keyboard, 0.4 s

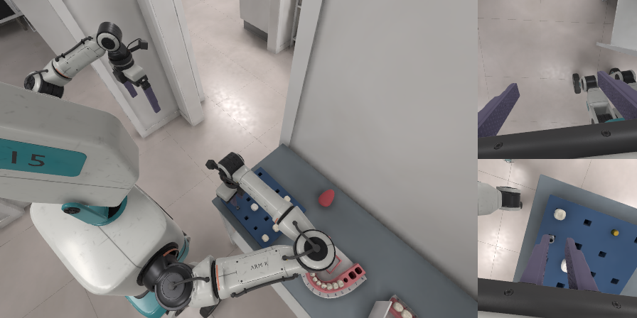R -54 840 326, 0 100 0, 63 0 78, 26. L -397 641 657, 0 100 0, 79 0 -62, 128. Base. Camera 1786, -5 86 51, 100 5 0

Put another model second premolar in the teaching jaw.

R> a30 f7 w25 k1 e10
